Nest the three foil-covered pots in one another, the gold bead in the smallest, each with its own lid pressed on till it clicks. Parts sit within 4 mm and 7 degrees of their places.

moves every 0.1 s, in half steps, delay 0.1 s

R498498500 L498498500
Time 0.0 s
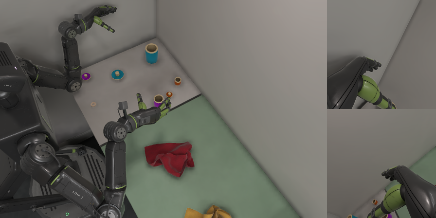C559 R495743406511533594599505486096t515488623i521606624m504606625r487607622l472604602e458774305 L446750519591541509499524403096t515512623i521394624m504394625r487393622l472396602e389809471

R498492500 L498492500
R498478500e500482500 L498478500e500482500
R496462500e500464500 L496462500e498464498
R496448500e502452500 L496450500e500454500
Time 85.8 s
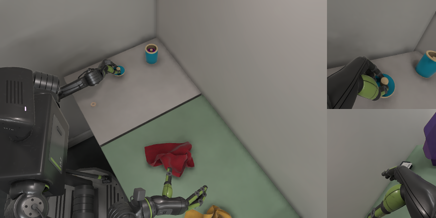C559 R521718317544533584588505452096t515488623i521606624m504606625r487607622l472604602e451749235 L446812498564572527540500408007t515468624i516437625m507456571r490460562l479461557e359789429

L548408532500510500500t501490498m500500497r500500497l500500498e536482579
L559418537500510500500m500500497l500500498e547480582
L572450546500510500500m500500497r500499497l500499498e560482577
L580482553500510500500e567484564
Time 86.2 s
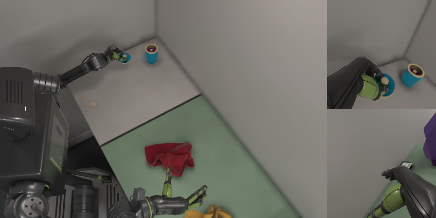C559 R521718317544533584588505452096t515488623i521606624m504606625r487607622l472604602e451749235 L461794507566572522531500405007t515468625i516437625m507456566r490460559l479460553e369785447

L576502550500510498500t501489496i501511497m500500497r500499498l500499498e562488549
L565510541502508498500t501487496i501513497e551490534
L548512530502506500500t502485495i502515495m500499498r500499499
L534508521500504500500t502484495i502517495l500499499
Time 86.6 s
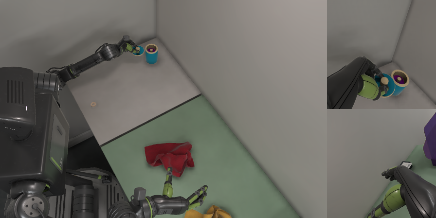C559 R522718317544533584588505452096t515488623i521606624m504606625r487607622l472604602e452749235 L475795517567572518526500403007t516468624i515437626m507456563r490458557l478459552e381783455

L517504509t502482494i503519494r499499499
Lt502487496i502513496m500499499r499499499
Lt501491497i501510497
hold
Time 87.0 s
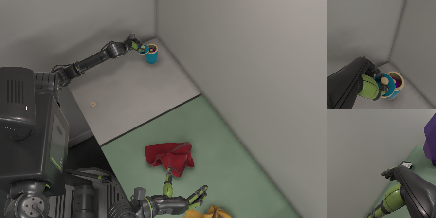C559 R522718317543533584588505452096t515488623i521606624m504606625r487607622l472604602e451749235 L478796518567572517525500403007t516468624i515437626m507455562r490457556l478458551e383782456

hold
hold
L498498498
L496498496
hold
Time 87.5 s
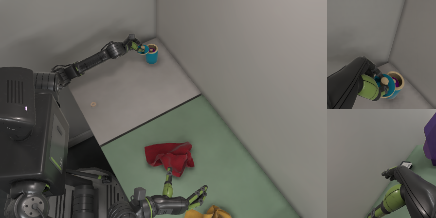C559 R522718317543533584588505452096t515488623i521606624m504606625r487607622l472604602e451749235 L478796518567572517525500403008t516469624i515437626m507455562r490457556l478458551e383782456

hold
hold
L513498509
L529498518
L540498525
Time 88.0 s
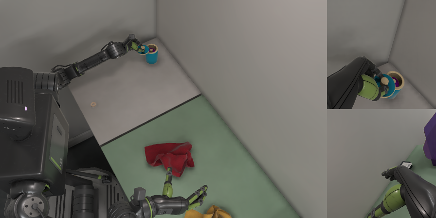C559 R521718317544533584588505452096t515488623i521606624m504606625r487607622l472604602e451749235 L480796519567572517525500403008t516469624i515437626m507455562r490457556l478458551e387782457

L544500526e543486520
L534504521t501488497i502510497
L521508514t501486496i502512496
L508508505t501489497i502510497
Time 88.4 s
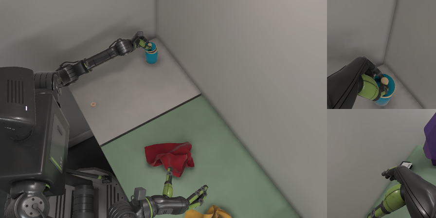C559 R522718317543533584588505452096t515488623i521606624m504606625r487607622l472604602e451749235 L489798525567572517525500403008t516468624i515437626m507455562r490457556l478458551e394780460

L500508500
L498506498t501490498
L498506498
L498508498
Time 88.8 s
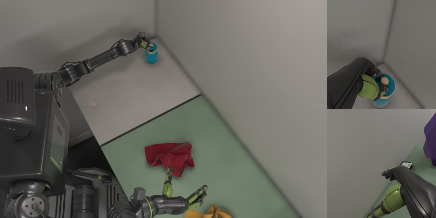C559 R521718317544533584588505452096t515488623i521606624m504606625r487607622l472604602e451749235 L489800525567572517525500403008t516469625i516437626m507455562r490457556l478458551e395781459

L498508498
hold
Lt501488496i501512496
Lt500486496i501514496
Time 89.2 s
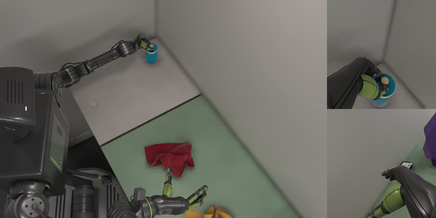C559 R521718317544533584588505452096t515488623i521606624m504606625r487607622l472604602e451749235 L489801525567572517525500403008t517469625i516437626m507455562r490457556l478458551e395781459

Lt501484495i502516495
L498504500t501481494i503518494
L498506500t502479493i504520493
L496508498i503520493
L496514498
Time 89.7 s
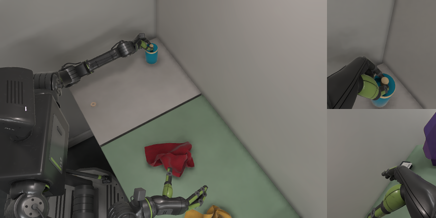C559 R522718317543533584588505452096t515488623i521606624m504606625r487607622l472604602e451749235 L489801525567572518525500403007t517468625i516437626m507455562r490457556l478458551e395781459

L498518500
L496518498
L496516498498500502500
L498510500
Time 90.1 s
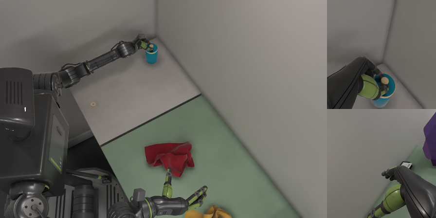C559 R521718317544533584588505452096t515488623i521606624m504606625r487607622l472604602e451749235 L489801525568571518525501403007t517468625i515438625m507455562r490457556l478458551e395782458

L498502498
L498494498
L498486500
L498478500t501482494i503517494
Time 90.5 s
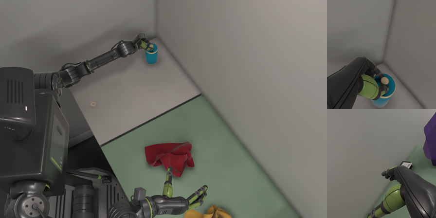C559 R522719317543533584588505452096t515488623i521606624m504606625r487607622l472604602e451749235 L489800525567572517525500403007t516468625i515437625m507455562r490457556l478458551e395781459

L498476498t501484495i503515495
L498484498t501486496i502513496
Lt500490497i501509497
hold
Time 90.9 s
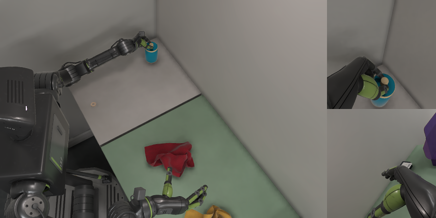C559 R521718317544533584588505452096t515488623i521606624m504606625r487607622l472604602e451749235 L489798525567572517525500403008t516468625i515437626m507455562r490457556l478458551e395781459

L498494498t501490497
Lt502488497i502512497
Lt502486496i502514496
Lt502484495i503516495
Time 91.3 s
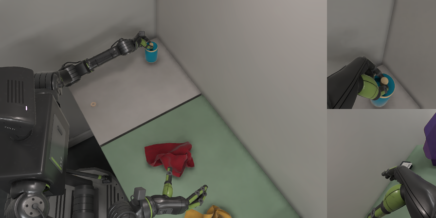C559 R522718317544533584588505452096t515488623i521606624m504606625r487607622l472604602e451749235 L489798525567572517525500403007t515468624i515436626m507455562r490457556l478458551e395781459

Lt502483494i503519494
Lt502481493i503520493
Lt502480493i503521493
Lt503480493
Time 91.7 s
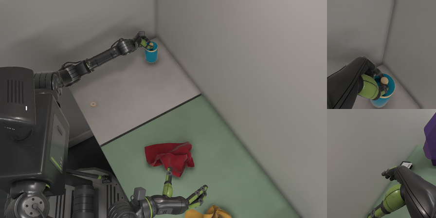C559 R522718317543533584588505452096t515488623i521606624m504606625r487607622l472604602e451749235 L489798525567572517525500403007t515467624i515437626m507455562r490457556l478458551e395781459

hold
L498500498
L498508498
L498512498
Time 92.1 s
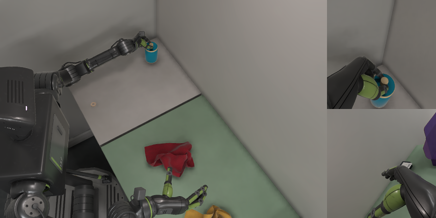C559 R522718317543533584588505452096t515488623i521606624m504606625r487607622l472604602e451749235 L489799525567572517525500403007t516467624i515437626m507455562r490457556l478458551e395781459

L498512498
L498508498
hold
hold
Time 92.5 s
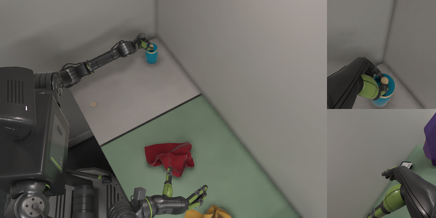C559 R521718317544533584588505452096t515488623i521606624m504606625r487607622l472604602e451749235 L489801525567572518525500403007t516468624i515437626m507455562r490457556l478458551e395782458

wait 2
Lt501490497i502511497
L498494498t500499500i500501500e498494506
L498480498t500502500i500498500
L496464500t500504500i499496500
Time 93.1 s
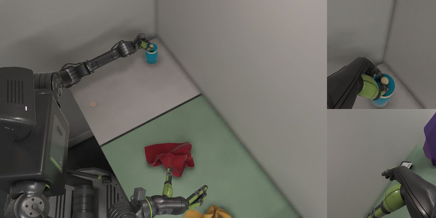C559 R522718317543533584588505452096t515488623i521606624m504606625r487607622l472604602e451749235 L489801525567572517525500403009t515469625i515436626m507455562r490457556l478458551e395781459

L488446497t500508499i500493499m500500502r500501502l500501501
L475438492t500507500m500502507r501503503l501503503
L457432488t500504500i501497500m500501506r500502506l500501504
L443430485m500500506r500501504l501501503e455484512
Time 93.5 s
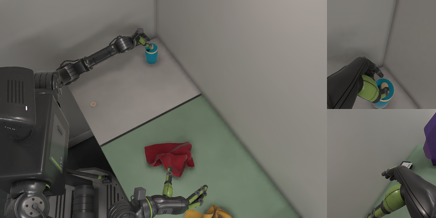C559 R522718317543533584588505452096t515488623i521606624m504606625r487607622l472604602e451749235 L484787524567572517525500403019t515477624i515429625m507456568r490460559l478460554e391778461

L439436485i500501500m499500506l500499504e453484508
L443444485r500500502l501501504
L453454488r500500502l501501504
L465466489m500500501r500500502
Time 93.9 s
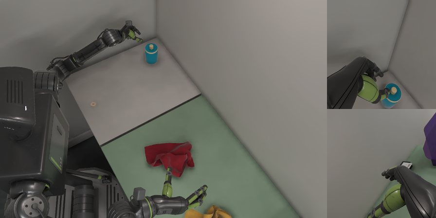C559 R521718317544533584588505452096t515488623i521606624m504606625r487607622l472604602e451749235 L473776521567572517525500403019t515477624i515429625m506456573r490460563l478461558e382776462

L480482494r500500502
L492494497r500500502
Lm500500501
hold
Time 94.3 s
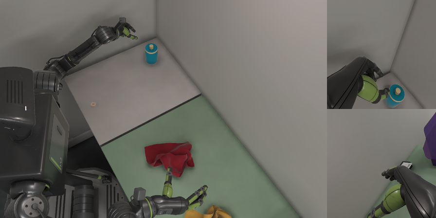C559 R522718317543533584588505452096t515488623i521606624m504606625r487607622l472604602e451749235 L469773520567572517525500403019t515477624i515429625m506457574r490460565l479461560e380776462

hold
hold
hold
hold
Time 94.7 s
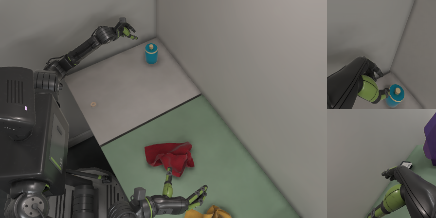C559 R522718317543533584588505452096t515488623i521606624m504606625r487607622l472604602e451749235 L469773520567572517525500403019t515477624i515429625m506457574r490460566l479461560e381776462

hold
hold
hold
hold
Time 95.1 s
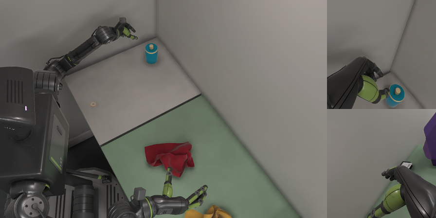C559 R522718317543533584588505452096t515488623i521606624m504606625r487607622l472604602e451749235 L469773520567572517525500403019t515477624i515429625m506457574r490460566l479461560e381776462

done
